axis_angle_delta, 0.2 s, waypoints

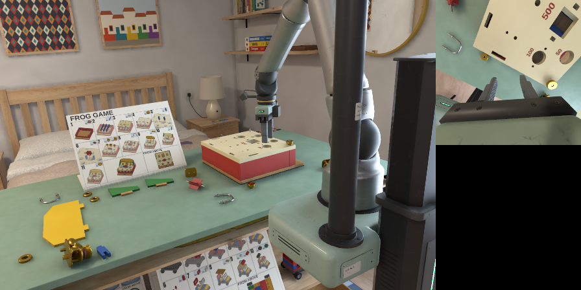R 441 -29 164, 0 0 -100, 60 -80 0, 50. Base. Camera -510 645 502, 86 -43 -29, -46 -88 -7

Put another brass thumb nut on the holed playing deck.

position: -0.4 1.3 0.0; rotation: 0.02 0.00 1.00 15.0; gripper: 4.9
base: 0.0 -0.1 0.0
